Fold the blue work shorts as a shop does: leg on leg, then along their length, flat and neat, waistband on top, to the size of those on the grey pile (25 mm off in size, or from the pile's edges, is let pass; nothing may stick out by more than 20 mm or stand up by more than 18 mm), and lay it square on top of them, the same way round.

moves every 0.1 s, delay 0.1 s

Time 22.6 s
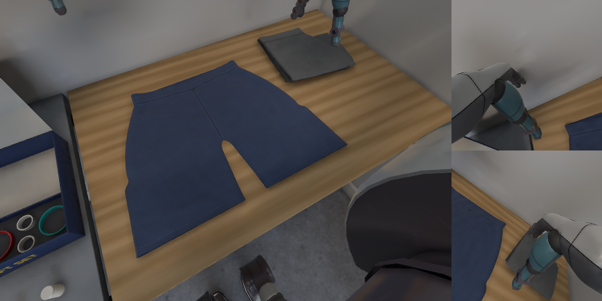C562 R562582384499600500447499585119t521486652i530630654m506630655e610443297 L411559375500600500553500415119t522514652i530370654m506370654e372552261 E468562

hold
R500497500 L500497500e503504502
R500490500e500491498 L500489500e509508506
R500481500e500483497 L501480500e513506508
R500474500501500500500e498477496 L500473499501500501500e515501508
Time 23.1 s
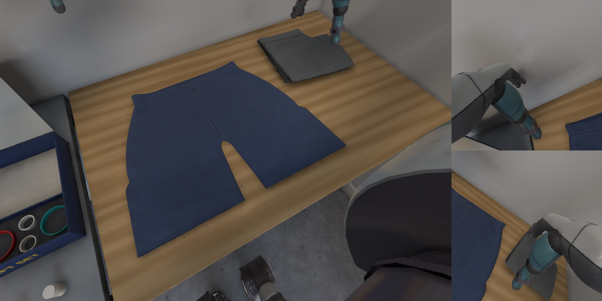C562 R562582384499600501447499585119t521486652i530630654m506630655e610444297 L411558375500600500553500415119t522514652i530370654m506370654e373555262 E468562

R500471500e493472496 L501470499e516495508
R500473500e493473497 L500472499e514492506
R499476500e497476499 L500476501e512489505
R500479500e499478500 L499479501e511488503
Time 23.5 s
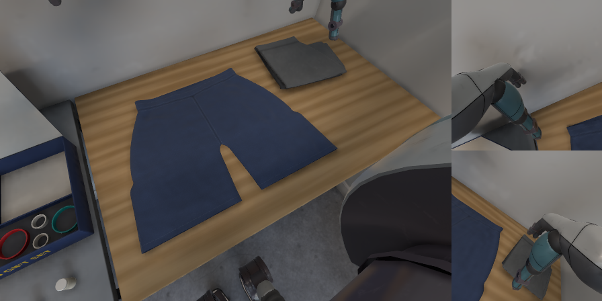C562 R560580387499600501447498585119t521486652i530630654m506630655e606443298 L409556377500600501553501415119t522514652i530370654m506370654e378564268 E468562

R500479501500500501500e500478500 L501479501e512488502
R501479500e499478501 L501478500e513489502
R500480499500500500500e501479502 L500482500e515492502
R500486499e507484506 L499489500e516495500
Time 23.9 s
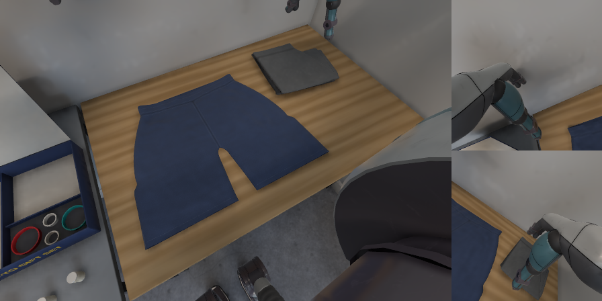C562 R558581390499600502447498585119t521486652i530630654m506630655e604443301 L407557381500600501553501415119t522514652i530370654m506370654e382569272 E468562

R500497500499500499500e508493509 L499500500499500500500e516504500
R500503501e504500506 L500505501e511507502
Re500502502
hold
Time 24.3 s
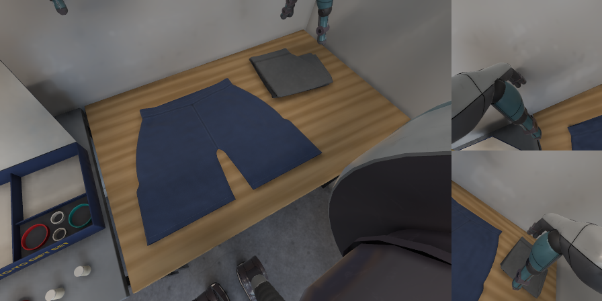C562 R557586392499600500447500585119t521486652i530630654m506630655e605446305 L406564382500600499553499415119t522514652i530370654m506370654e385576274 E468562

hold
L500497498500500500500
L501499500
R501501500
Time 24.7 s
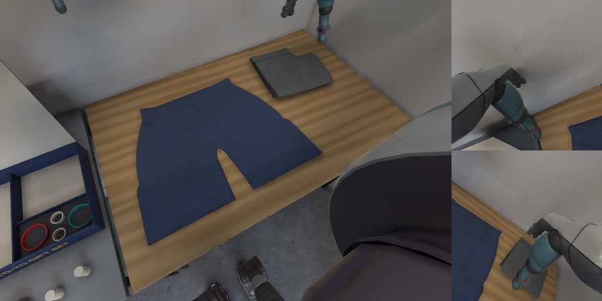C562 R557585392500600501447499585119t521486652i530630654m506630655e605446305 L406562382500600500553500415119t522514652i530370654m506370654e385576274 E468562

R502502500
R503502500
R504501499500501501500
R505502498501501501500
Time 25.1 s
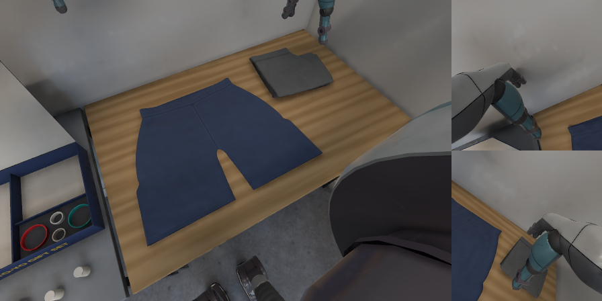C562 R558586392499600501448499585119t521486652i530630654m506630655e607447305 L406563383500600500553500415119t522514652i530370654m506370654e385576274 E468562

R506504498501501501500
R507506498501501501500
R508508497500501501500
R507509496500501501500
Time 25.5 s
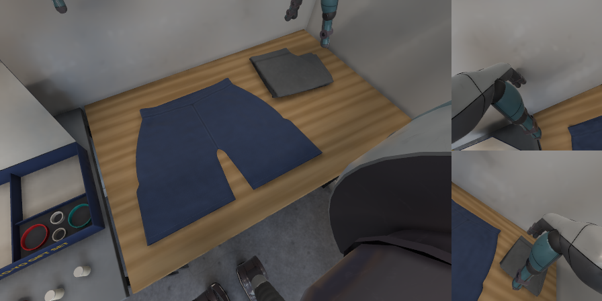C562 R560588391498600502449497586119t521486652i530630654m506630655e613450304 L406563383500600500553500415119t522514652i530370654m506370654e385576274 E468562

R506510495500501501500
R505511495501501502500e531522496
R505512494e533525496
R504514493500500502500e532527497
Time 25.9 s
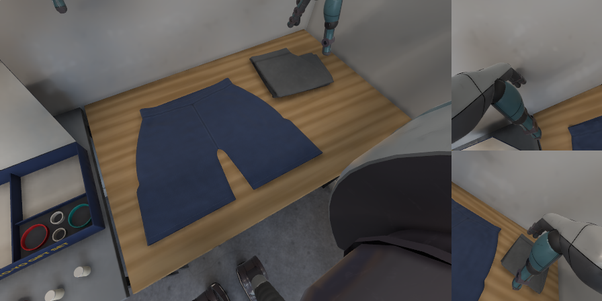C562 R563593389495600502450496587119t521486652i530630654m506630655e627460302 L406563383500600500553500415119t522514652i530370654m506370654e385576274 E468562

R501516492499499502500e530529498
R498518491e530532499
R495519490498499501500e529534500
R492518489498498502500e528536500
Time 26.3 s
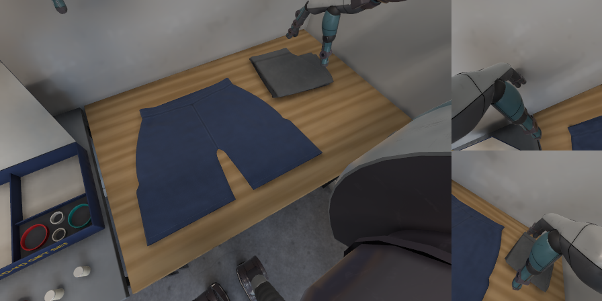C562 R562601385493600501449496586119t521486652i530630654m506630655e639473302 L406563383500600500553500415119t522514652i530370654m506370654e385576274 E468562

R489520488498497502500e527540501
R486520487498497502500e525542503
R482520486498496502500e523544505
R478520484498494502500e521546506
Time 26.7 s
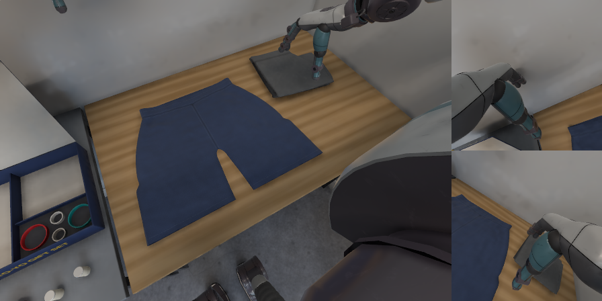C562 R556609380490599497445497584119t521486652i530630654m506630655e650490303 L406562383500600500553500415119t522514652i530370654m506370654e385576274 E468562

R474520483498493502500e517549508
R471519482498493502500e514549509
R467517481497492502500e511550511
R464515479497490502500e507550513
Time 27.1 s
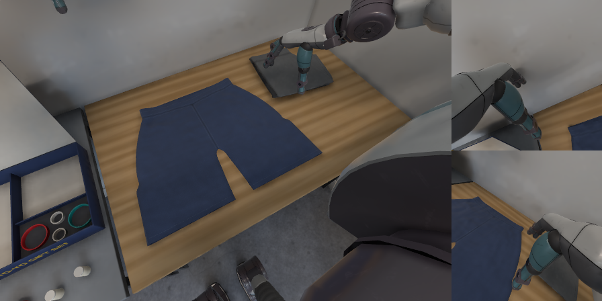C562 R544616372488599493437498577119t521486652i530630654m506630655e656510307 L406563383500600500553500415119t522514652i530370654m506370654e385576274 E468562

R462513479498489502500e502550515
R460510478498488502500e499549516
R458508476498488502500e495548518
R458506475499487502500e490547520
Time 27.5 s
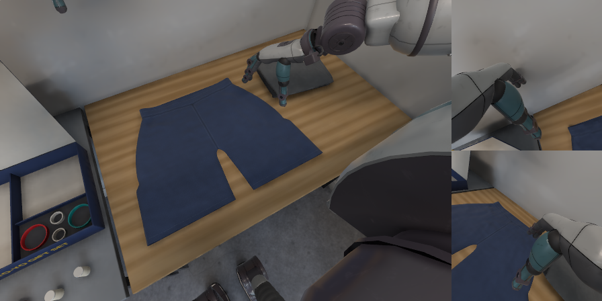C562 R527620363487599488425498566119t521486652i530630654m506630655e656530313 L406562383500600500553500415119t522514652i530370654m506370654e385576274 E468562

R458505475499486501500
R458502475500486501500
R459501473500486501500
R460499472500485501500e477536523
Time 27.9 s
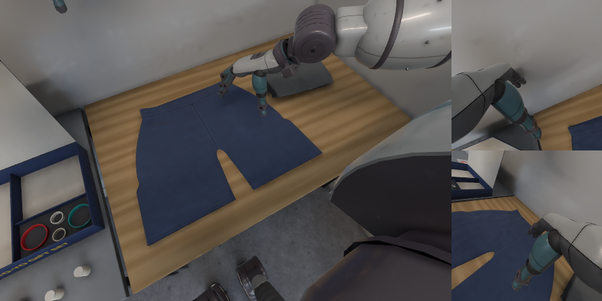C562 R510622352489598486413497550119t521486652i530630654m506630655e650549322 L406563383500600500553500415119t522514652i530370654m506370654e385576274 E468562

R461496472500484501500
R462494473501484500500
R464494472502484500500e472530523
R467493473502485500500e471525522
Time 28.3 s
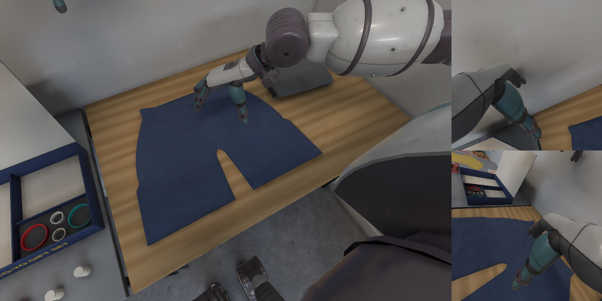C562 R497620342492599485405497531119t521486652i530630654m506630655e642559329 L406563383500600500553500415119t522514652i530370654m506370654e385576274 E468562

R470491473502485500500e471521521
R472491474503485500500e470520520
R475492475503485500500e470517519
R477492477503486500500e471514518
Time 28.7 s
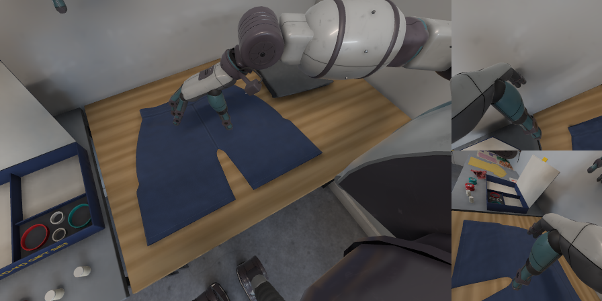C562 R484616330496599489400496507119t521486652i530630654m506630655e626570340 L406563383500600500553500415119t522514652i530370654m506370654e385576274 E468562

R480491478503487500500
R482491479503488500500
R484492481503489499500
R486493483503490499500
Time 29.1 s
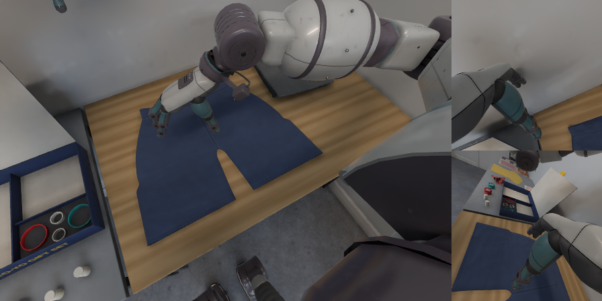C562 R476613322498600493401497490119t521486652i530630654m506630655e615575346 L406562383500600500553500415119t522514652i530370654m506370654e385576274 E468562

R488493484503490499500e478503512
R490494486503491500500
R492495488503493500500
R493496490502494500500
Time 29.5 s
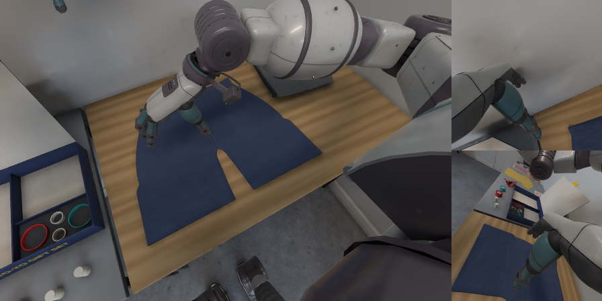C562 R472611316499600498403499477119t521486652i530630654m506630655e607576350 L406563383500600500553500415119t522514652i530370654m506370654e385576274 E468562

R495496492501495500500
R496497494501496500500
R497498496501497500500
hold
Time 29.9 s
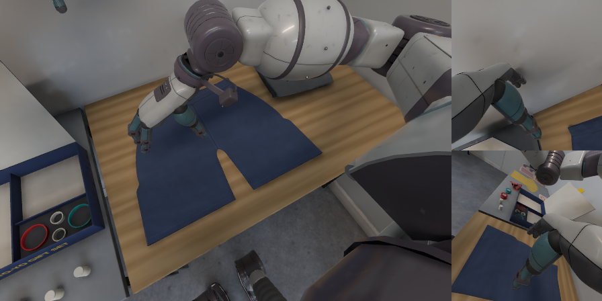C562 R470609313500600500404500471119t521486652i530630654m506630655e603577352 L406563383500600500553500415119t522514652i530370654m506370654e385576274 E468562

hold
hold
B499499498
B497497488
B493493473
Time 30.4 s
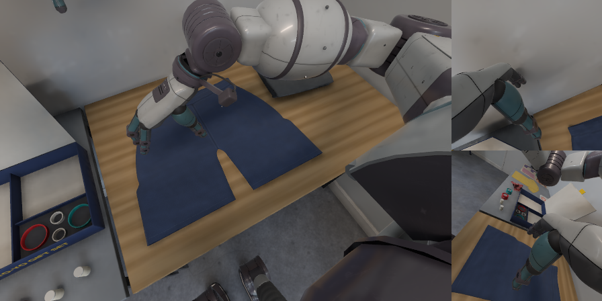C562 R470609313500600500404500471119t521486652i530630654m506630655e604577351 L406563383500600500553500415119t522514652i530370654m506370654e386576275 E468562

L503499500 B489488456
B485484443
B482482432
B480481427
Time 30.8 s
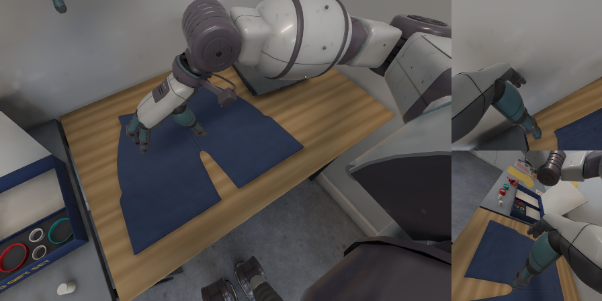C562 R471609313500600500404500471119t521486652i530630654m506630655e603577352 L406563383501600500553499415119t522514652i530370654m506370654e386576274 E468562

B480480425
B481481429
B483483435
B485486446
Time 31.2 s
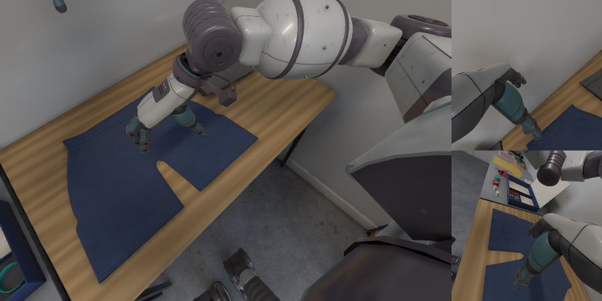C562 R470609313499600500404499471119t521486652i530630654m506630655e607577350 L406562383500600499553499415119t522514652i530370654m506370654e387576277 E468562

B489489460
B494493476
hold
hold
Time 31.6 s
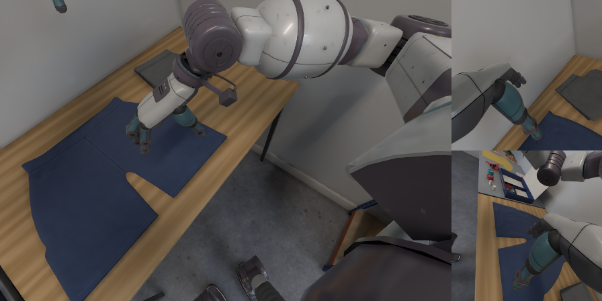C562 R470609313499600500404499471119t521486652i530630654m506630655e602577352 L406562383499600499553500415119t522514652i530370654m506370654e384576275 E468562

hold
hold
hold
hold
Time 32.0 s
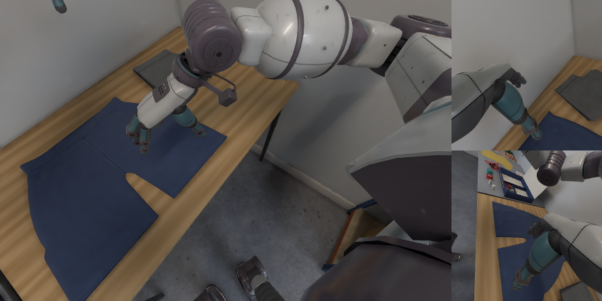C562 R470609313500600500404500471119t521486652i530630654m506630655e603577352 L406563383500600500553500415119t522514652i530370654m506370654e386576274 E468562

hold
hold
hold
hold
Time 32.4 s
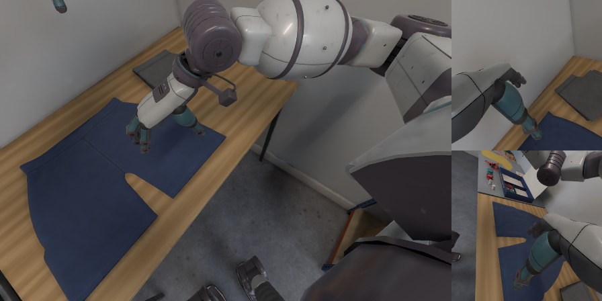C562 R470609313500600500404500471119t521486652i530630654m506630655e603577352 L406562383500600500553500415119t522514652i530370654m506370654e385576274 E468562

hold
E514499
E541497
E576494
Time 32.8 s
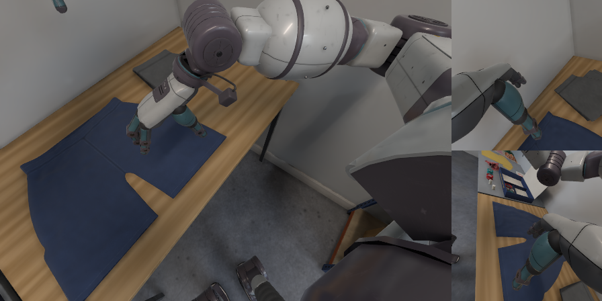C562 R472609314500600500404500473119t521486652i530630654m506630655e605577350 L409562385500600500551500414119t522514652i530370654m506370654e386576277 E469561

E606492
E622491
E620492
E600493
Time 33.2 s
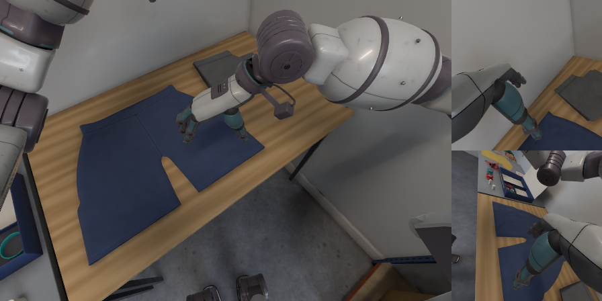C560 R508610319500600500401500514119t521486652i530630654m506630655e644578298 L478563409500600500512500401119t522514652i530370654m506370654e414576320 E493560

E566495
hold
hold
hold
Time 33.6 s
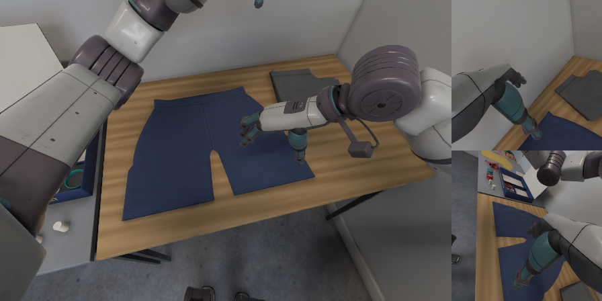C559 R531610314500600500409500541119t521486652i530630654m506630655e657578256 L528563409500600500484500401119t522514652i530370654m506370654e441577340 E509559

hold
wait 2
R490501498500499500500t500501500i500499500m500499500 L492503499500502500500t500499500i500501500m500501500
R480502497500498500500t500504501i500496501m500495500 L484506497500504500500t500496501i500504501m500505500
R471503496500497500500t500508501i500493501m500492500 L476509497500505500500t500492501i500508501m500508500
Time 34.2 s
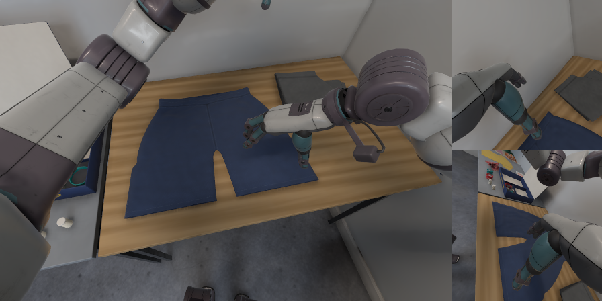C559 R531610314500600500409500542119t521487652i530629654m506630654e656579255 L530564408500600500482500402119t522513652i530371654m506370654e442577341 E510558

R467502496500497500500t500510501i500490501m500490500 L473509497500505500500t500490501i500510501m500510500
R464503494500497500500t500511500i500489500m500489500 L471511497500506500500t500489500i500510500m500511500
R463504493500496500500t500511500i500490500m500489500 L470512496500507500500t500490500i500510500m500511500
R460505493500496500500t500511500i500490500m500489500 L467514496499508500500t499489500i500510500m500511500
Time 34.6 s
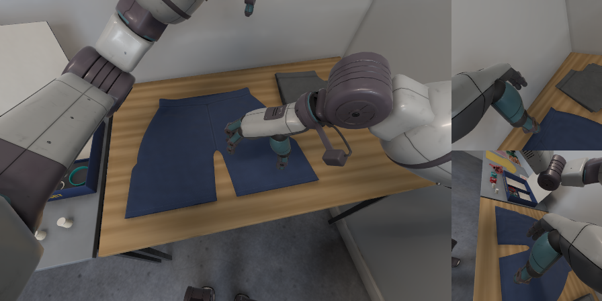C559 R517612311500600500407500538097t522499653i530616655m506617654e645586269 L518568406499600500473500404097t522500653i530384655m506383654e429584337 E510558

R457505493500495500500t500511500i500490500m500489500 L465515496499509500500t499489500i500510500m500511500
R454506492500495500500t500511500i500489500m500489500 L462518497499509500500t500489500i500511500m500511500
R454507492500495500500t500511500i500490500m500489500e462514533 L460519497500509499500t500489500i500511500m500511500
R453508492500495501500t500502500i500499500m500499500e460513531 L459521497500510499500t500498500i500501500m500501500
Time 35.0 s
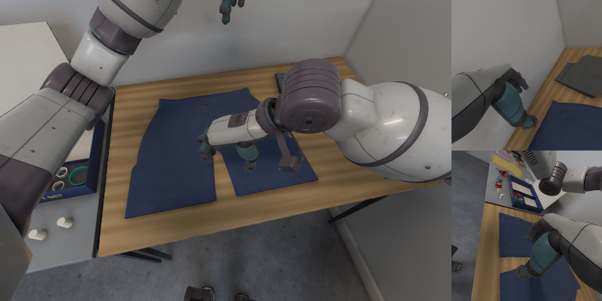C559 R502614308500600500405500532074t522511653i530605655m506605654e634592280 L506574405499600500463500407074t521489653i530395655m506395654e418588333 E510558

R453508492500494501500t501513499i500492499m500496499 L459522497500511500500t501486499i500508499m500505499
R453509492500494500500t500499500i500498500m500498500 L458525498499511500500t500501500i500502500m500502500
R454510492501494500500t500502500i500496500m500495500 L458526499499511500500t500498500i500504500m500505500
R454511492501494501500t500506500i500495500m500497500 L458528500500512500500t500495500i500504500m500502500
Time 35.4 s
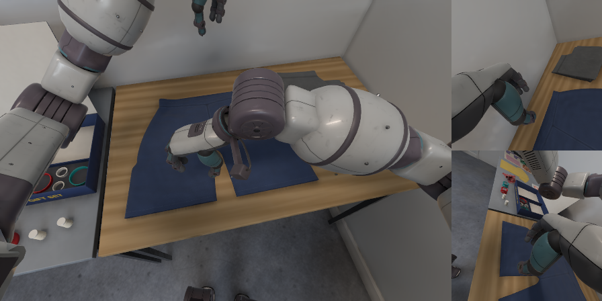C559 R483617305500600499403500524057t522521653i530597654m506599654e617597292 L489583404500600500449500414056t522479653i530404654m506401654e402594324 E510558

R455511491500493501500t501521497i500487498m500494499 L459529500500512500500t501481497i500512498m500505499
R458512492500493500500t499500500i500499500m500499500 L460530499500512500500t500501500i500501500m499500500
R460512492500493500500i500505500 L461530500499512500500t500506500i500496500m500500501
R462513493500494501500 L463532501499512500500i500493501
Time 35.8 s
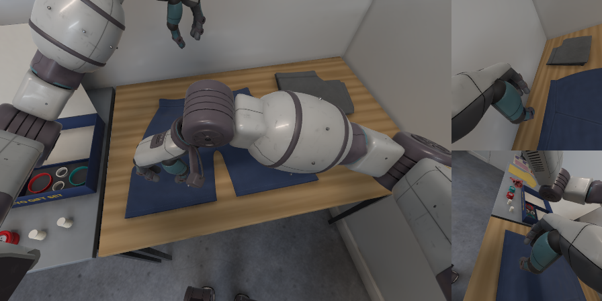C559 R462623301501600500401501514044t522528652i530591654m506595654e595603302 L470596404500600500433500425046t522473652i530409654m506405654e386599311 E510558

R465514493500494501500i500503500 L465532502500512500500
R468515494500494501500 L468532502500512500500
R471514494500494501500t501499500 L470532502500512500500
R474514494500494501500 L473532503500512500500
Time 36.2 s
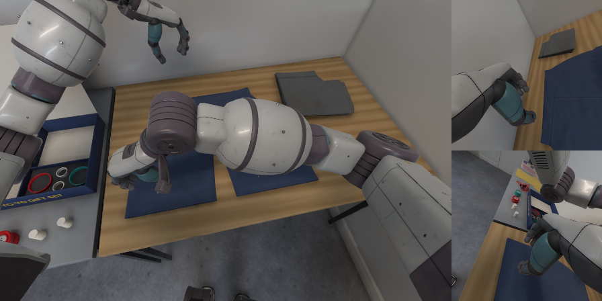C559 R450628299500600500400500506055t521520653i530596654m506596654e585606304 L458608404500600500423500437056t522480653i530404655m506404655e380600305 E510558

R476513495500494500500 L476532503500511500500
R479514496500494500500 L478530503500511500500
R482513497501494501500e485501503 L480530502500511500500
R486513497501494501500 L484529502500510500500
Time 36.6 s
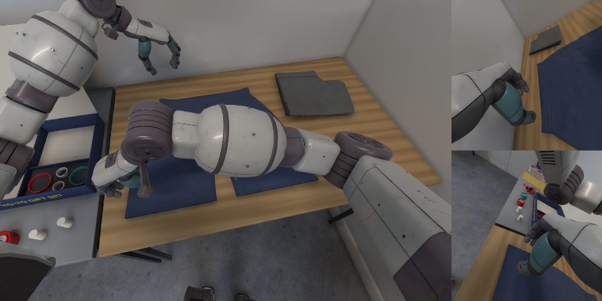C559 R439634297501600499400501496056t522520653i530596654m506596654e574608305 L446622405500600500412500452056t522480653i530404655m506404655e376603300 E510558

R488513498500495500500 L487527503500510501500
R490512498500495500500 L489525503500509501500
R492511498500495501500 L491524503500509500500
R495510498500496501500 L493522502500508500500
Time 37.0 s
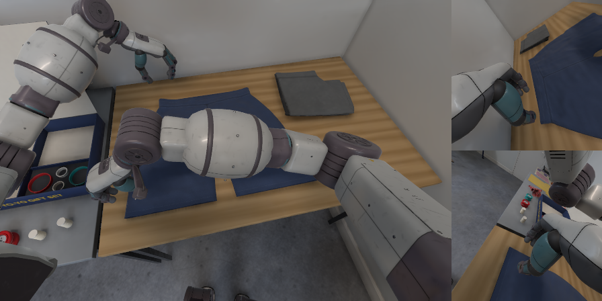C559 R434639296501600500401501488056t522520653i530596654m506596654e570609306 L441633406500600500406500465056t522480653i530404655m506404655e377604299 E510558

R496510499500496500500 L495520502500507500500
R497509499500496500500 L497518501500507501500
R498508500500497500500 L498517501500506501500
R499507500500498500500 L498514501500505500500
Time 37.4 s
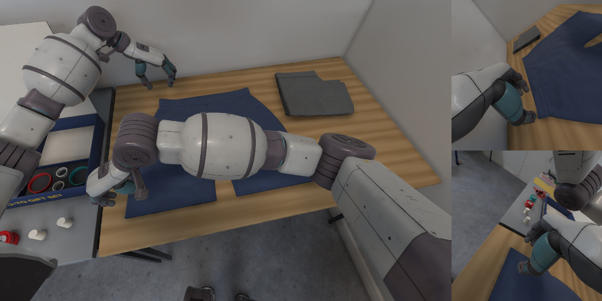C559 R432643295500600500402500483056t522520653i530596654m506596654e569610305 L439641407500600500403500475056t522480653i530404655m506404655e379606300 E510558

R499506500500498500500 L499511501500504500500
L499507501500503500500
hold
L500500500
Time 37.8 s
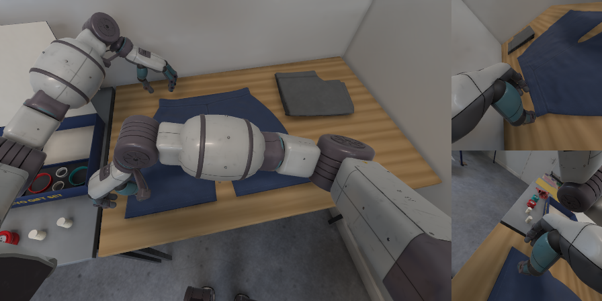C559 R432645295500600500402500481056t522520653i530596654m506596654e568610305 L438645407500600500402500480056t522480653i530404655m506404655e380606301 E510558

hold
hold
R500502499t500501500i500499500 L500501498
R500503499m500499500 L500502497t500500501i500501500
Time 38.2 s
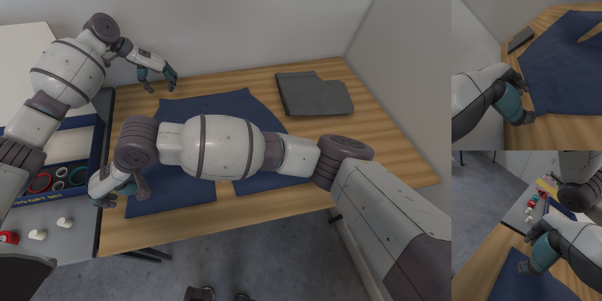C559 R432645295500600500402500481056t522520653i530596654m506596654e568610305 L438645407500600500402500480056t522480653i530404655m506404655e380606301 E510558

R500505499t500504500i500498500 L499504495
R500506499t500501500i500499500 L499506493500500499500m500501499
R500510498t500503500i500498500m500499500 L499510492t500499500m500501500
R500512498t500509499i500494500m500497500 L499512493500500499500
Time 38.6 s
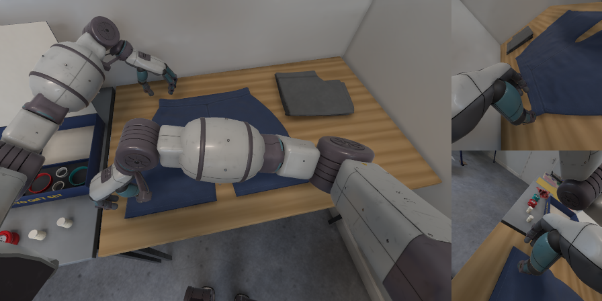C559 R432648295500600500402500481052t522522653i530594654m506595654e569612304 L438648405501600500402501480055t522480654i530405655m506405654e379608298 E510558

R500514499t499500500i500501500m500501500 L499514494500500499500
R500515499t500505500i500497500m500498500 L499516495500500499500
R500516499500499500500t500497500i500501500 L499516496500500499500t500499500i500501500m500501500
R500516499t500499500i500499500m500499500 L499515497501499498500
